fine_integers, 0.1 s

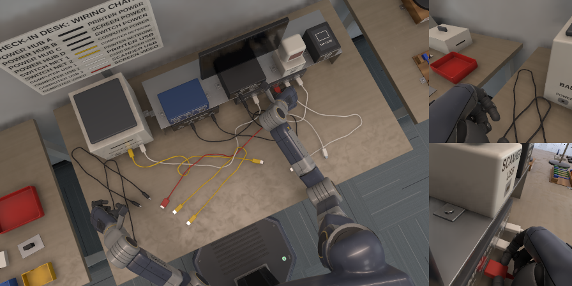R 593 -372 776, 46 0 -89, 4 -100 2, 6, tips 18 33 107, 18 63 108, 6 45 63, -10 43 56, -22 42 51. L 456 331 874, 38 -29 -88, -61 -79 0, 13, tips 17 -27 107, 17 -67 108, 7 -43 74, -10 -40 66, -22 -39 59. Base. Camera 302 36 1996, 17 -8 -98, -42 -91 0
59310,-37246,77628,30365,695,7460,636,1843,3264,10656,1756,6346,10831,637,4455,6287,-1010,4311,5581,-2167,4153,5131,45588,33109,87390,27493,-9304,6944,1321,1695,-2700,10652,1717,-6712,10805,653,-4330,7446,-978,-3992,6577,-2161,-3911,5943,0,0,0

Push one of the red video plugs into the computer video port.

60142,-37100,77728,30407,931,7614,0,2148,5856,8827,2432,3572,8873,639,4459,6282,-1024,4343,5551,-2127,4149,5136,45704,33099,87326,27500,-9306,6922,1349,1730,-2717,10679,1655,-6765,10824,653,-4335,7462,-984,-3990,6587,-2150,-3860,5955,-6,5,-3
